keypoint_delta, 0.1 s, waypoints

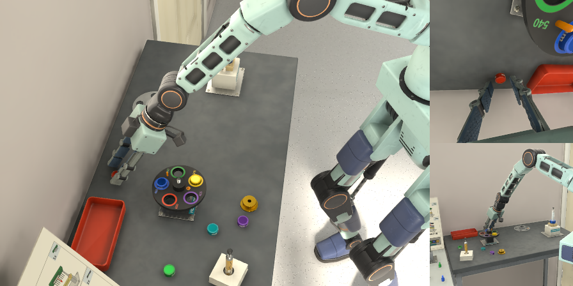R -230 1071 800, -53 84 -12, 23 0 -97, 44. Camera 1105, 1 77 64, 100 -1 0

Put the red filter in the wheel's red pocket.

R500503500499500499500500499
